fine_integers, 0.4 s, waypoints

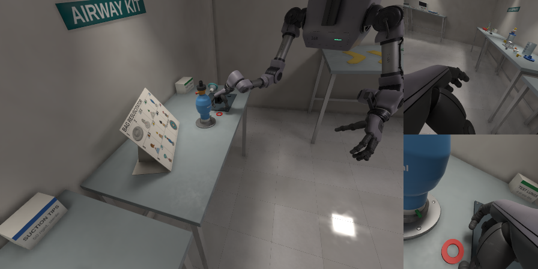R 591 -350 44, 12 6 -99, 26 -97 -2, 35, tips 15 12 113, 24 82 116, 5 43 74, -11 40 66, -27 38 59. L 580 342 133, 51 -57 -64, -74 -67 1, 96, tips 15 26 117, 27 -119 116, 5 -119 117, -17 -119 114, -42 -113 95. Base. Camera 1316 462 654, -45 -66 -60, -77 63 -12
59063,-35043,4382,-30688,-4010,-2002,3544,1530,1218,11252,2394,8182,11567,500,4343,7423,-1130,3998,6560,-2706,3768,5937,57961,34196,13321,23487,-10404,10899,9600,1482,2600,11686,2739,-11852,11644,500,-11917,11740,-1742,-11894,11399,-4217,-11297,9530,0,0,0

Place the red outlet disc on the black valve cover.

59192,-35050,4175,-30694,-4012,-2023,3461,1519,1263,11156,2394,8082,11367,500,4342,7510,-1130,3998,6660,-2706,3768,6037,58041,34178,13387,23490,-10405,10911,9600,1492,2606,11683,2782,-11844,11649,500,-11918,11735,-1733,-11932,11420,-4210,-11319,9475,55,32,3
